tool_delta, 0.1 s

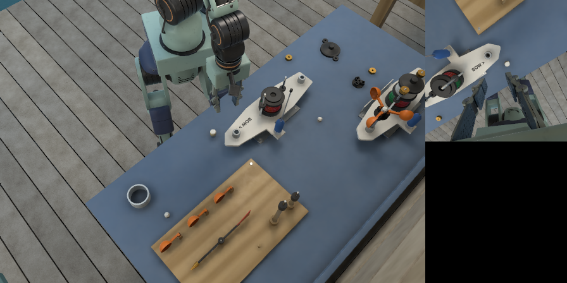R 42 834 573, 1 100 1, -91 1 -41, 46. Base. Camera 1004, 0 88 47, 100 0 0

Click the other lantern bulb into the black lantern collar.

R500525540499500493500 B500500500
